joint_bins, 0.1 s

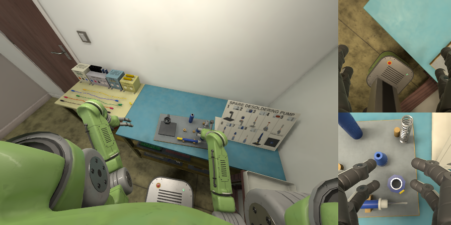R joints -4 -43 52 93 19 -79 119, 477 -183 94, 57 -2 -82, -3 -100 0, 49, tips 18 -33 146, 18 32 147, -18 32 147, -18 -32 147. L joints 35 -39 72 88 125 150 -146, 370 360 187, 18 -2 -98, 60 -79 13, 126, tips 18 74 147, 18 -74 147, -18 -74 147, -18 74 147. Torso joints 771. Base. Camera 103 11 807, 57 9 -82, 15 -99 0

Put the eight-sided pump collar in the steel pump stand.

128 128 127 127 128 130 127 100 128 128 128 128 128 128 128 128 128 128 128 128 128 128 128 128 128 128 128 255 128 128 128 128 128 128 128 128 128 128 128 128 128 128 128 128
